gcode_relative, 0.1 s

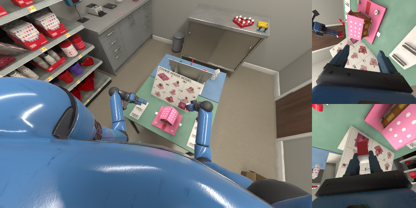R 546 -107 176, 41 28 -87, -58 82 -1, 29. L 449 252 194, 22 -77 -60, 10 63 -77, 80. Base. Camera 93 21 913, 46 15 -87, 31 -95 0

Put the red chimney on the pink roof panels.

T1 G91 G1 X-11.8 Y17.4 Z5.9 A0.3 B0.0 C6.9 S0.0
